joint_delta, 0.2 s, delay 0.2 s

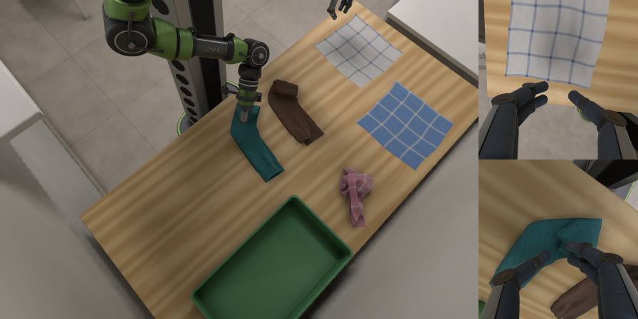R joints -44 -28 93 -39 -88 -55, 220 -191 840, 2 -6 -100, -33 94 -6, 23, tips 0 -19 143, 12 20 146, -12 21 145. L joints 39 -15 97 28 -106 32, 320 331 904, 21 2 -98, -28 -96 -8, 30, tips 0 24 145, 12 -23 146, -12 -23 146. Torso joints 843. Base. Camera 441 -624 1750, -16 29 -94, 86 51 1

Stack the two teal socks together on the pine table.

R554481539599573446509t500494502i500503502m500503502 L500500500500500500499t500500500i500500500m500500500 B500500500
